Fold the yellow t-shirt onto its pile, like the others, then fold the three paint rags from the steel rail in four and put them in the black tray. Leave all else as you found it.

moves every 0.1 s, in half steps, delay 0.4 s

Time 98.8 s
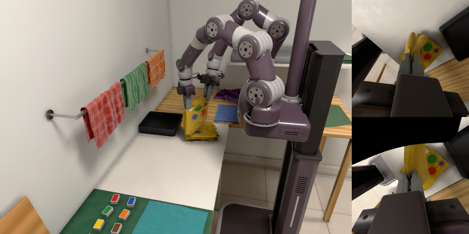C527 R537635560479593469418500557009e583524559 L513636540504600503452500588007e544533498

R527498530500470500500 L552500512500470500500
R528498527500470500500 L553502509500470500500
R527500525502472499500 L553500511500472500500
R526500523502472499500 L553500509499474498500
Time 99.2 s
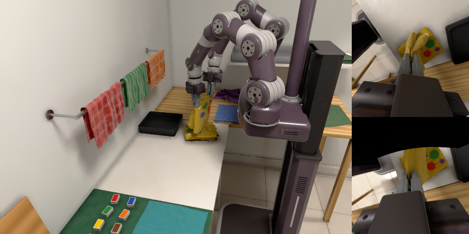C527 R543635568487593466407500536008e582525564 L524636543503600504433500574007e550530499

R525500521503474501500 L549500511500474500500
R524500520502474499500 L549500511502474499500
R524500518502476499500 L548500509502476499500
R521500517500478500500 L545500508500478500500
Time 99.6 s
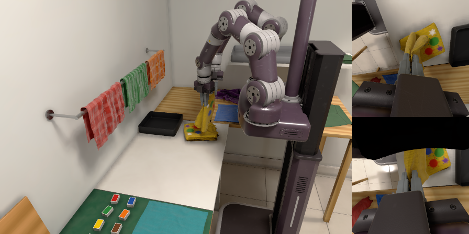C527 R549635574495593464401500515008e582526567 L535636546503600504419500559007e556529500

R518500516500478500500 L545502506500478500500
R517500514502478499500 L541502508500480500500
R517500512502480499500 L538500507499480498500
R516500510500482500500 L536500506499482498500
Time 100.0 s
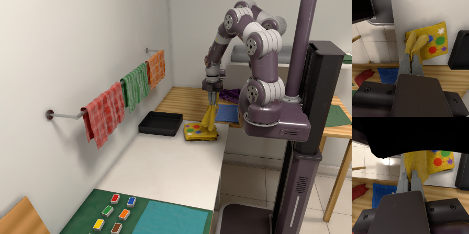C527 R554635578501593464400500497008e582527570 L545636549502600505410500543007e561528501

R515500509500484500500 L535500504500484500500
R514500507500486500500 L530502504500486500500
R511500506502488499500 L526500504502488499500
R506498504502492499500 L516500501
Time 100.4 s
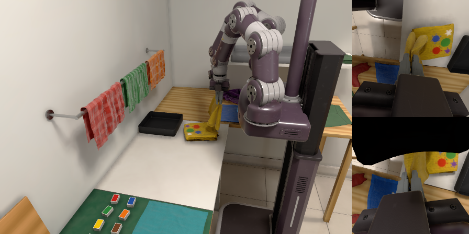C527 R557636582507593465402500482008e581527571 L554637551501600505404500528007e565528502

L506498499500498500500
hold
hold
hold
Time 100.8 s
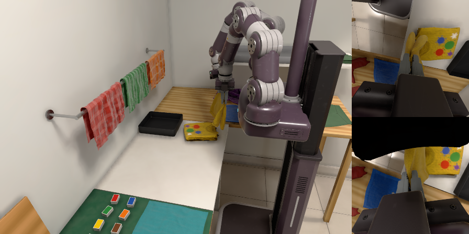C527 R560636584510593465404501473008e581527572 L560637552501600505402500519007e568529503

hold
hold
hold
hold
